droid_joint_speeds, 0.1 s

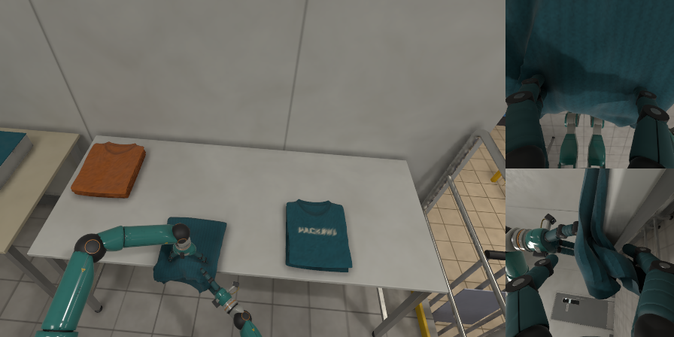R joints 25 41 -21 111 -34 15 -117, 507 -93 13, 64 76 12, 17 1 -99, 95, tips 0 -57 146, 12 55 147, -12 55 147. L joints 132 32 -108 77 -68 66 -25, 561 -12 27, 5 0 -100, 0 -100 0, 126, tips 0 76 145, 12 -74 147, -12 -74 147. Torso joints 378. Base. Camera -55 -301 1332, 67 4 -74, 10 -99 4

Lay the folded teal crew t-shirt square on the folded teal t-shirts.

[0.08, 0.34, -0.21, 0.22, 0.12, -0.37, 0.33, 0.24, 0.000, 0.000, 0.000, 0.000, 0.000, 0.000, 0.000, 0.000, 0.000, 0.00, 0.00, 0.00, 0.01, 0.00, 0.00, 0.00, 0.00, 0.000, -0.010, 0.012, 0.000, 0.000, 0.000, 0.000, 0.000, 0.000, 0.000, 0.000, 0.000, 0.00]
